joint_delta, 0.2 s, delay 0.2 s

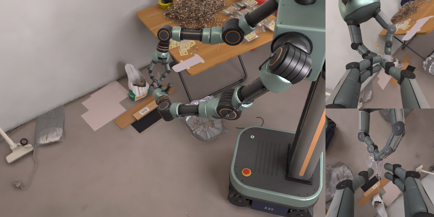R joints 41 -8 50 16 -80 -25, 655 -70 667, 16 39 -91, 85 41 32, 23, tips 0 -22 146, 12 18 147, -12 18 146. L joints 28 -7 41 85 -53 -63, 642 -29 663, 49 -85 -20, -69 -23 -69, 0, tips 0 9 146, 12 -3 144, -12 -3 143. Torso joints 575. Camera 146 1086 1853, 27 -61 -75, -95 -29 -10

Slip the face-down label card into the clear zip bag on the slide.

R503499489499508499497t500504500i500497500m500497500 Lt500498499i500501499m500501499
